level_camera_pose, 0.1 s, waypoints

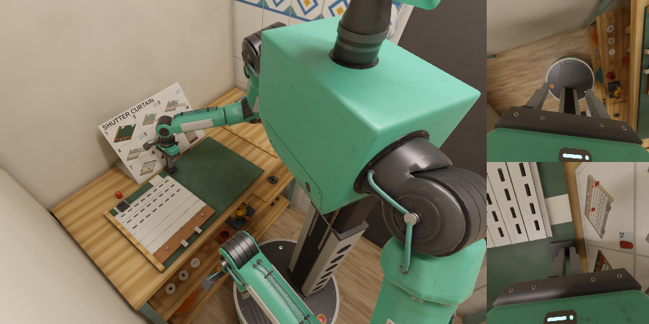R -340 939 808, -10 99 -13, -77 1 64, 9. L -10 813 255, 0 100 0, -41 0 91, 74. Base. Camera 980, 0 75 66, 100 0 0
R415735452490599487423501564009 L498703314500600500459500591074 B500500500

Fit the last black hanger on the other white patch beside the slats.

R415736452490599487423501564000
